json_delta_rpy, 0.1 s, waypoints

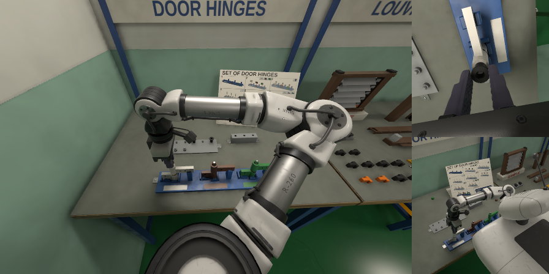R 543 108 130, 1 0 -100, -100 1 -1, 22. Base. Camera 252 -4 520, 72 -3 -69, -4 -100 0

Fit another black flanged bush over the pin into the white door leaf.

{"arm": {"position": {"x": 0.2, "y": 1.0, "z": -16.8}, "rotation": {"roll": -0.5, "pitch": 0.1, "yaw": 0.0}, "grip": 0.18}}
